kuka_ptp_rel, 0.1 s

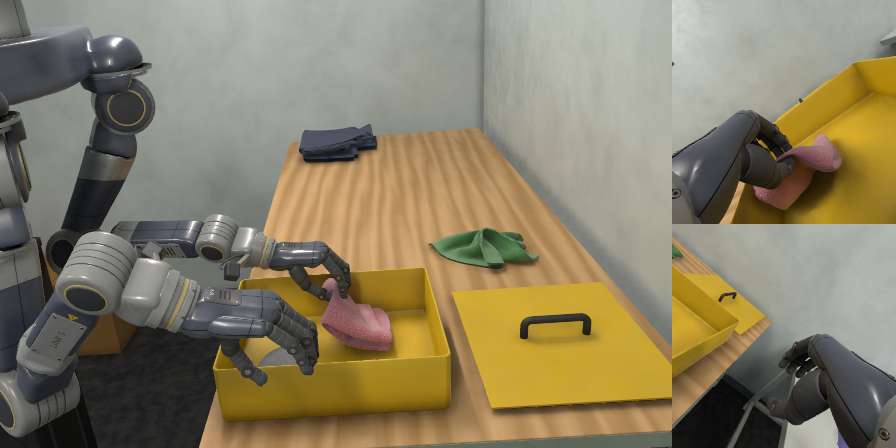R joints 57 9 -28 125 39 -84 -28, 444 -271 210, 33 9 -94, 91 23 34, 44, tips 15 17 124, 21 77 125, 4 76 125, -13 77 122, -27 79 109. L joints 31 -24 -44 111 -43 -27 28, 460 107 96, 52 3 -85, -85 -5 -52, 7, tips 16 -38 123, 21 -60 125, 4 -60 125, -13 -55 121, -28 -57 109. Torso joints 626. Base. Camera 610 -880 639, -13 92 -38, 99 11 -8

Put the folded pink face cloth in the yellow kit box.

R: GRIP(44.2)
L: PTP_REL {A1 -0.59, A2 0.24, A3 0.17, A4 0.20, A5 1.47, A6 -2.14, A7 -1.02}
L: GRIP(0.3)
